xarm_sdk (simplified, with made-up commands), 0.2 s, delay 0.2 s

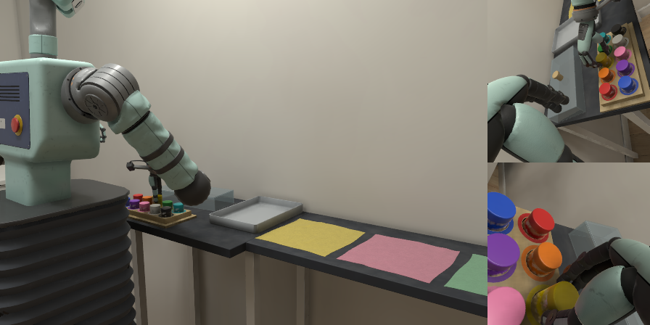R 377 51 54, 0 0 -100, 67 74 0, 27, tips 13 18 105, 18 57 105, 3 57 106. L 301 312 233, 0 0 -100, -58 82 0, 81, tips 13 10 103, 18 -89 104, 3 -90 105. Base. Camera -512 -1113 429, 74 65 -18, 66 -75 -2
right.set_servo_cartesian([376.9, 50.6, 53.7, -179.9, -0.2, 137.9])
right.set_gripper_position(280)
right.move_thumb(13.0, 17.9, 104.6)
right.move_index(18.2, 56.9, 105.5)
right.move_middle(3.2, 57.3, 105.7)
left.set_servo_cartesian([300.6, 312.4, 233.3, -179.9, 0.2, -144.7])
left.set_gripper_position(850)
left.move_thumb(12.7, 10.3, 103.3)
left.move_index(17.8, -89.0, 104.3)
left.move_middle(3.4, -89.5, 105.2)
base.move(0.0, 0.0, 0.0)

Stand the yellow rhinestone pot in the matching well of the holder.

right.set_servo_cartesian([377.1, 50.3, 45.1, -180.0, -0.1, 137.8])
right.set_gripper_position(121)
right.move_thumb(12.8, 27.9, 102.6)
right.move_index(17.8, 51.6, 104.4)
right.move_middle(3.5, 52.2, 104.0)
left.set_servo_cartesian([300.7, 312.4, 233.2, -179.9, 0.2, -144.7])
